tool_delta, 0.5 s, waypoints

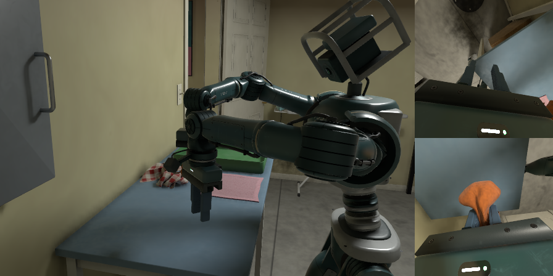R -26 348 978, 0 100 0, 99 0 -16, 18. L -9 372 758, -1 100 0, -48 -1 88, 36. Base. Camera 561, 0 25 97, 100 -2 0

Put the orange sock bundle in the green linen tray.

R500500500500500500491 L500500500 B497486502
